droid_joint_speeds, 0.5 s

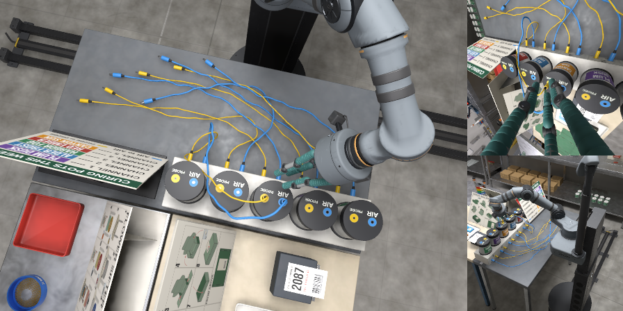R joints 22 -57 43 70 -58 90 -30, 634 54 292, 20 -47 -86, -69 55 -46, 25. Torso joints 842. Base. Camera 769 -69 1058, -20 -1 -98, -19 98 3

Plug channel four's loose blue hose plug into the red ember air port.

[0.13, -0.08, -0.12, 0.39, -0.05, -0.09, -0.54, 0.80, 0.000, 0.000, 0.000, 0.000]
